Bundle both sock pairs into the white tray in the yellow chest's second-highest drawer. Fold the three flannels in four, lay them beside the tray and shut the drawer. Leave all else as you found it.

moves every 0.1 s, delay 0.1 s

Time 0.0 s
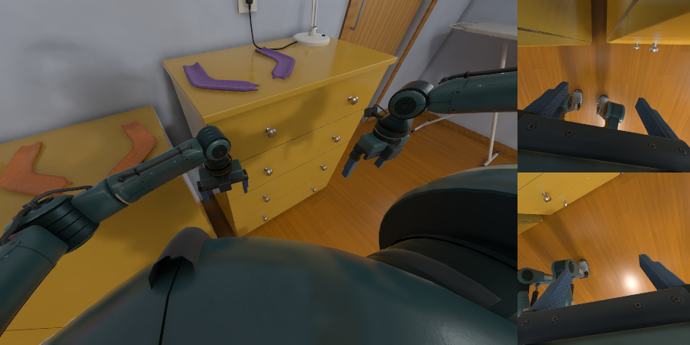C550 R577600334499600499594501534110e621512283 L476619323500600500594500534110e415571278 E480550

hold
E509499
E531496
E563493
E597489
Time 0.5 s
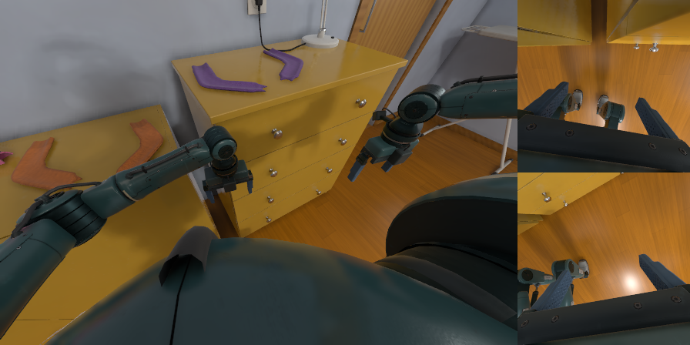C549 R584600329499600499596501528110e624512275 L482619325500600500596500527110e419571284 E484550

E624486
E641484
E645483
E636484
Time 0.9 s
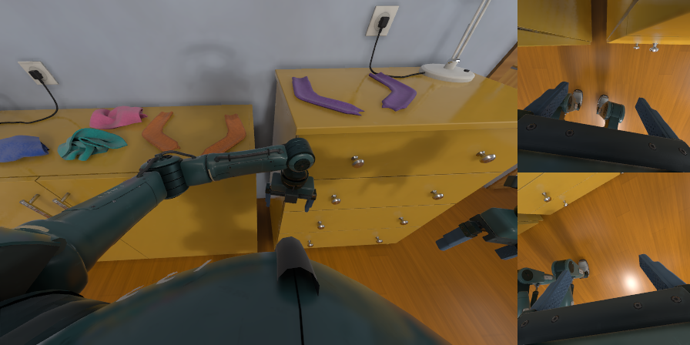C546 R621601275499600500597501477110e630513208 L531620321500600500597500477110e456573317 E514546

E614487
E581491
hold
hold
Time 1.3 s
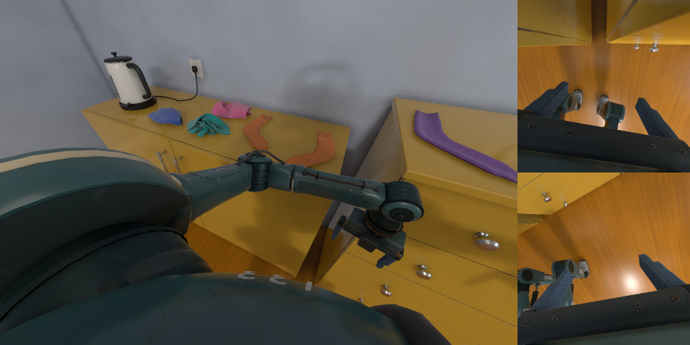C543 R629602212499600500575501434110e605514149 L571621296500600500575500434110e502574327 E542543

hold
hold
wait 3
R500499500 L500499500
R500496500e500496500 L500497500e500496500
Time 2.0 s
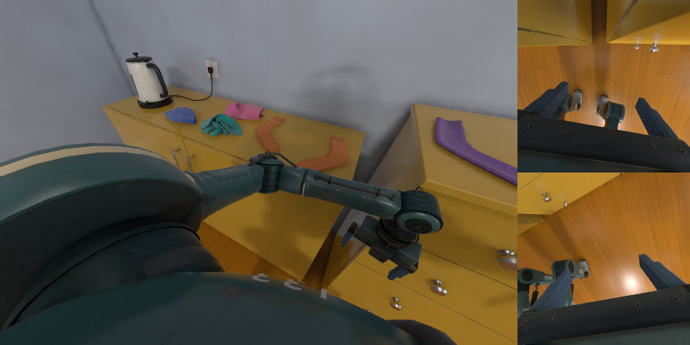C543 R628602209499600500574501433110e603514147 L572621294500600500573500432110e504574327 E543543

R500492500e500492500 L500492500e500492500
R500487500e500487500 L500487500e500487500
R500483500e500483500 L500483500e500483500
R500479500e500479500 L500478500e500479500
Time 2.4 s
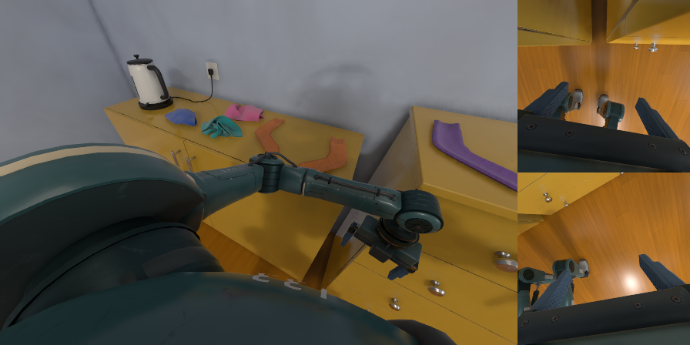C543 R628602209499600500574501433110e603514147 L572621294500600500573500432110e504574327 E543543

R500475500e499476500 L500475500e500477500
R500472500e498475499 L500473500e501476501
R500477500e499478500 L500477500e500478500
R500479500e500479500 L500478500e500479500
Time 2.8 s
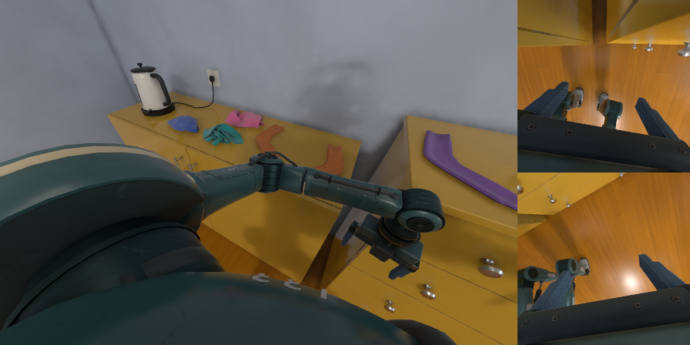C543 R628600210499600500574501433110e603513147 L572620294500600500573500432110e504573327 E543543

R500481500e501480500 L500480500e500480500
R500480500e500480500 L500480500e500479500
R500479500e500479500 L500479500e500479500
R500479500e500479500 L500479500e500479500
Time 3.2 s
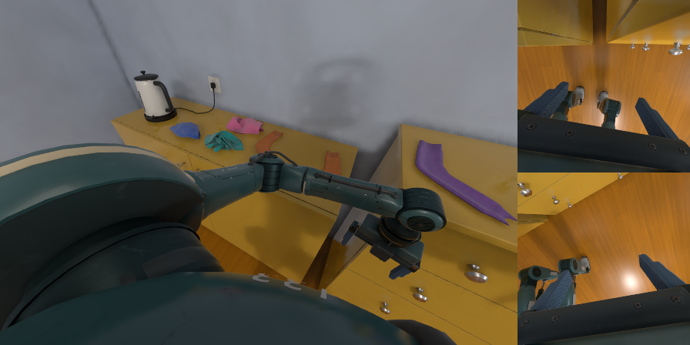C543 R628601210499600500574501433110e603513147 L572620294500600500573500432110e505573327 E543543

R500479500e500479500 L500479500e500479500
R500480500e500479500 L500480500e500479500
R500480500e500480500 L500480500e500480500
R500481500e500481500 L500481500e500481500
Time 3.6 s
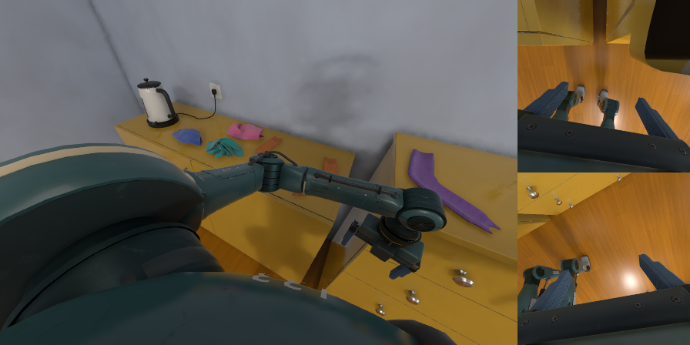C543 R628601210499600500574501433110e603513147 L572620294500600500573500432110e505573327 E543543

R500481500e500481500 L500481500e500481500
R500480500e500480500 L500480500e500480500
R500480500e500480500 L500480500e500480500
R500480500e500480500 L500480500e500480500
